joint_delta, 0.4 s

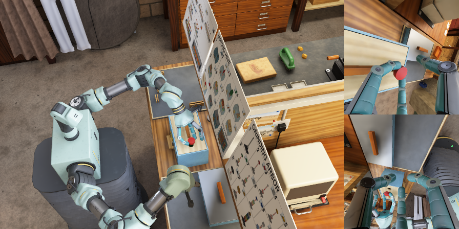R joints 130 56 -101 84 -97 120 14, 484 -322 228, 13 34 -93, -93 36 0, 30, tips 0 -23 146, 20 12 146, -20 12 147. L joints 102 15 -73 85 -115 90 7, 569 -80 175, 31 -50 -81, 67 -48 56, 46, tips 0 45 146, 9 -4 146, -34 -18 147. Torso joints 234. Base. Camera 413 -936 1527, 5 60 -80, 98 -16 -7

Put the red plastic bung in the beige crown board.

R500500500499500500499499t500501500i499500500m500500499 L499498500499498498502485t500500500i494499498m506503499 B500500500
